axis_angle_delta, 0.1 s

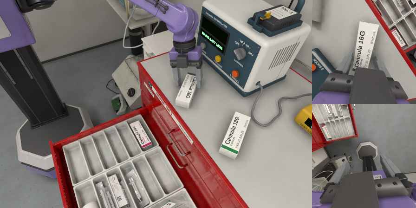R 419 0 1186, 0 0 -100, 0 -100 0, 94. L 619 597 916, 28 3 -96, -72 -65 -24, 65. Camera 1047 257 1436, -58 29 -76, 46 89 -2

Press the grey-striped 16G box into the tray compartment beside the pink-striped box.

right position: 0.0 0.0 0.0
left position: 0.0 0.0 0.1; gripper: 6.2
